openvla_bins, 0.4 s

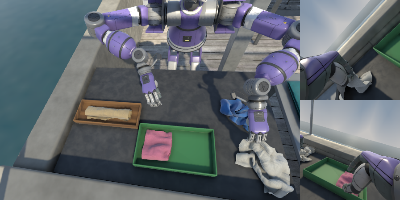R 44 -2 761, 44 71 55, -9 64 -76, 40, tips 15 19 124, 21 74 125, 4 74 125, -12 75 122. L 439 161 685, 25 72 64, 18 -69 70, 0, tips 15 -46 121, 22 -54 124, 4 -56 123, -13 -52 122. Base. Camera 1647, -11 -52 -85

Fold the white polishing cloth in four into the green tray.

123 125 127 124 135 121 107 128 128 128 128 129 128 128 128 128 128 129 128 118 108 88 118 110 145 0 128 128 128 128 128 128 128 128 128 128 128 128 128 128 128
